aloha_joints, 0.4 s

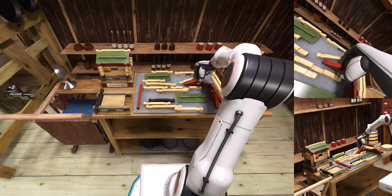R joints 24 23 93 15 36 -48, 707 -218 65, 0 -1 -100, 100 -5 0, 24, tips 21 43 177, 34 88 178, 9 89 178, -15 61 81, -32 59 73. Torso joints 369. Base. Camera 21 155 634, 67 -1 -74, -1 -100 0
[0.423, 0.399, 1.622, 0.262, 0.629, -0.833, 0.18, 0.021, 0.043, 0.177, 0.034, 0.088, 0.178, 0.009, 0.089, 0.178, -0.015, 0.061, 0.081, -0.032, 0.059, 0.073, 0.369, 0.000, 0.000, 0.000]

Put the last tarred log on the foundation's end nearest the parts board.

[0.421, 0.381, 1.608, 0.230, 0.663, -0.815, 0.17, 0.021, 0.044, 0.177, 0.034, 0.089, 0.178, 0.009, 0.089, 0.178, -0.014, 0.056, 0.092, -0.030, 0.056, 0.082, 0.369, 0.000, 0.000, 0.000]
